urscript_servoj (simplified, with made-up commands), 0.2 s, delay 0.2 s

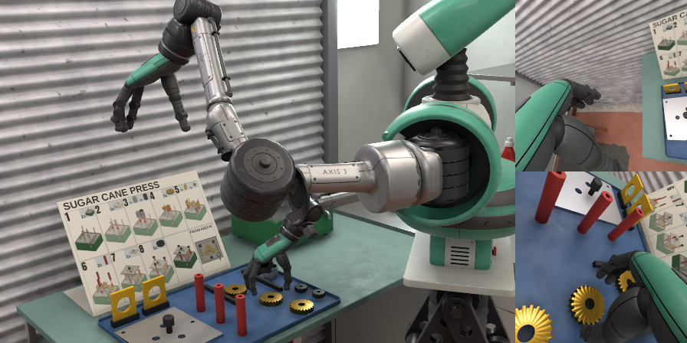R joints 16 49 -44 111 34 -51 20, 419 -151 44, 0 1 -100, 88 48 0, 68, tips 15 6 125, 24 88 126, 6 88 126, -10 40 66, -22 39 59. L joints 89 41 -44 95 62 -109 38, 504 207 526, 0 0 -100, -100 0 0, 96, tips 15 12 123, 21 -106 124, 4 -106 125, -13 -107 122, -28 -104 102. Torso joints 448. Base. Camera -48 1209 739, 33 -91 -26, -94 -33 -4
right: servoj([0.2758, 0.8544, -0.7690, 1.9388, 0.5851, -0.8903, 0.3562])
right: rq_move(76)
right: set_thumb([0.015, 0.006, 0.125])
right: set_index([0.024, 0.088, 0.126])
right: set_middle([0.006, 0.088, 0.126])
right: set_ring([-0.010, 0.040, 0.066])
right: set_little([-0.022, 0.039, 0.059])
left: servoj([1.5486, 0.7154, -0.7731, 1.6645, 1.0889, -1.8970, 0.6694])
left: rq_move(0)
left: set_thumb([0.015, 0.012, 0.123])
left: set_index([0.021, -0.106, 0.124])
left: set_middle([0.004, -0.106, 0.125])
left: set_ring([-0.013, -0.107, 0.122])
left: set_little([-0.028, -0.104, 0.102])
set_torso([0.448])
set_base([0.000, 0.000, 0.0000])

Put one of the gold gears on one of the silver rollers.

right: servoj([0.2613, 0.8424, -0.7783, 1.9032, 0.5695, -0.8543, 0.3482])
right: rq_move(88)
right: set_thumb([0.015, 0.009, 0.124])
right: set_index([0.024, 0.085, 0.126])
right: set_middle([0.006, 0.084, 0.126])
right: set_ring([-0.010, 0.040, 0.065])
right: set_little([-0.021, 0.039, 0.059])
